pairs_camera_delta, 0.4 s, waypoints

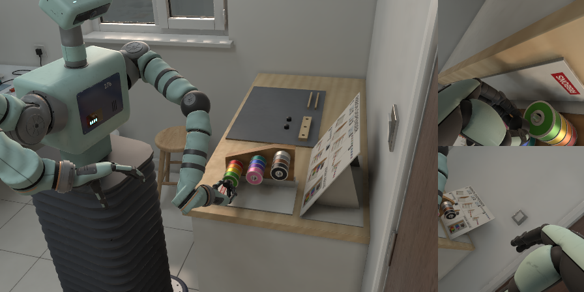R -210 99 908, 51 64 56, 80 -60 -4, 81, tips 13 -10 103, 18 89 104, 3 90 105. L 24 127 1340, 27 -51 81, -75 -64 -15, 14, tips 13 -24 104, 18 -50 105, 3 -50 105. Base. Camera 875, -5 -86 -51

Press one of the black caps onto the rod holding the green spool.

R: position x=+0 y=+0 z=+0 thumb thumb_x=+0 thumb_y=+0 thumb_z=+0 index index_x=+0 index_y=+0 index_z=+0 middle middle_x=+0 middle_y=+0 middle_z=+0 | L: position x=+7 y=+8 z=+25 rotation rx=+1.6 ry=+0.1 rz=-0.4 grip=-13 thumb thumb_x=+1 thumb_y=-15 thumb_z=-5 index index_x=+0 index_y=+11 index_z=-3 middle middle_x=+1 middle_y=+6 middle_z=-2 | base forward=+0 left=+0 turn_left=+0.0
